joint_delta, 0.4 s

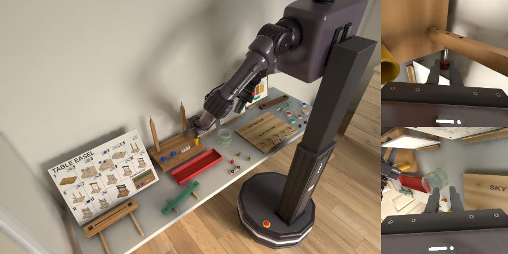R joints 15 14 -51 83 -54 -32 -71, 334 108 909, -6 60 -80, -10 -80 -59, 20. L joints 0 57 -54 80 10 -7 158, 448 364 845, 69 -12 -71, 72 -1 70, 17. Torso joints 944. Base. Camera -463 943 1797, 64 -40 -66, -58 -82 -7

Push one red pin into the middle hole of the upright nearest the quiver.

L503505504486488522507484 B500500500
